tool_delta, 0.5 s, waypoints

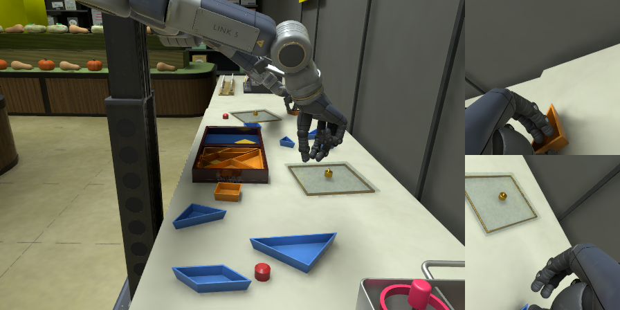R 166 249 646, -7 100 -6, 82 9 56, 14, tips 15 32 124, 23 61 126, 7 61 125, -10 40 66, -22 39 59. L 320 417 1739, 21 96 16, -78 26 -57, 14, tips 15 -32 125, 24 -61 126, 6 -62 125, -10 -40 66, -22 -39 60. Base. Camera 445, 0 36 93, 100 -1 0

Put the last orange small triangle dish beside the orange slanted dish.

R500500500500500500499t500500499i500499499m500500500r500500500l501500500 L501502506500500500499t500500500i500499500m500500500r500500500l500500500
